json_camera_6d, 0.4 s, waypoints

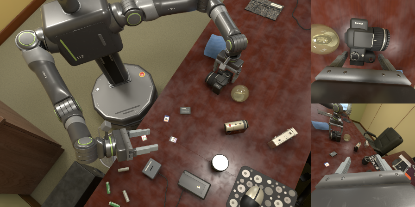R -18 123 751, 95 -12 30, 32 47 -82, 78. L 336 -142 1078, 3 49 87, -74 -57 35, 95. Camera 1008, -13 -40 -91
{"right": {"position": [-0.018, 0.123, 0.751], "rotation": [0.046, -0.875, -0.482, 0.317, 0.471, -0.823], "gripper": 0.078}, "left": {"position": [0.336, -0.142, 1.078], "rotation": [-0.669, 0.658, -0.346, -0.743, -0.571, 0.350], "gripper": 0.095}}

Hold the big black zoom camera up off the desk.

{"right": {"position": [-0.018, 0.123, 0.751], "rotation": [0.046, -0.875, -0.483, 0.317, 0.471, -0.823], "gripper": 0.078}, "left": {"position": [0.336, -0.140, 1.082], "rotation": [-0.669, 0.657, -0.347, -0.742, -0.569, 0.354], "gripper": 0.095}}
